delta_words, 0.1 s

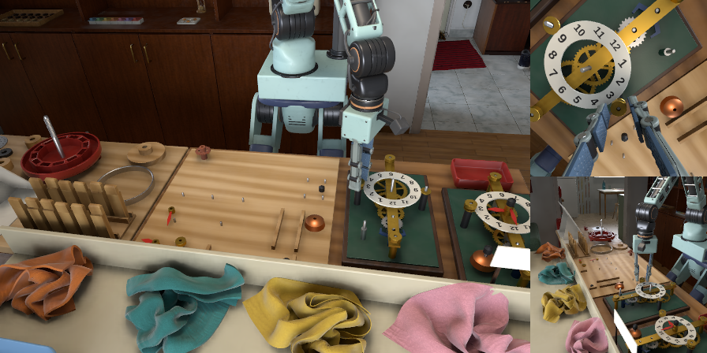R 177 577 731, 0 100 1, -57 1 -82, 32. Base. Camera 681, -4 61 79, 100 6 0

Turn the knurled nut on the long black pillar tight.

R down 1 ccw 29 B500500500
